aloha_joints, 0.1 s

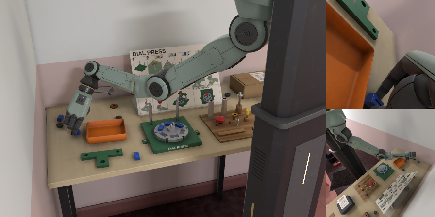R joints -26 46 48 42 -92 -120, 624 420 805, 24 29 -93, -77 63 0, 3, tips 20 39 148, 22 71 150, 8 53 85, -13 48 76. Torso joints 578. Base. Camera -671 768 1588, 76 -46 -47, -52 -85 -1
[-0.451, 0.804, 0.838, 0.737, -1.601, -2.095, 0.03, 0.020, 0.039, 0.148, 0.022, 0.071, 0.150, 0.008, 0.053, 0.085, -0.013, 0.048, 0.076, 0.578, 0.000, 0.000, 0.000]

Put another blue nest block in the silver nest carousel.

[-0.452, 0.796, 0.914, 0.733, -1.645, -2.032, 0.00, 0.021, 0.053, 0.144, 0.024, 0.057, 0.145, 0.008, 0.053, 0.082, -0.013, 0.048, 0.073, 0.578, 0.000, 0.000, 0.000]
